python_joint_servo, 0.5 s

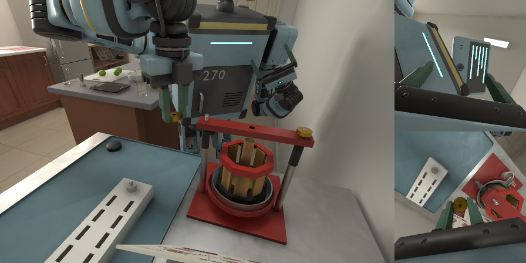R joints 128 56 -103 107 107 -95 -146, 429 -294 1158, 0 0 -100, -27 96 0, 29. L joints -2 12 -10 140 -32 62 -137, 193 113 1234, -18 -58 79, 57 59 56, 110. Torso joints 502. Base. Camera 803 -381 1337, -81 30 -50, 33 94 3
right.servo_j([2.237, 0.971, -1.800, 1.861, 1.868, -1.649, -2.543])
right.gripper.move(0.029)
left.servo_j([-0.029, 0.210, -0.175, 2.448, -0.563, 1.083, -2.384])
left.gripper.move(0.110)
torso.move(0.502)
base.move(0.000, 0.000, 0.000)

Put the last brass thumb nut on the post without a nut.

right.servo_j([2.216, 0.860, -1.721, 1.850, 1.901, -1.675, -2.794])
right.gripper.move(0.017)
left.servo_j([-0.030, 0.211, -0.173, 2.447, -0.561, 1.084, -2.384])
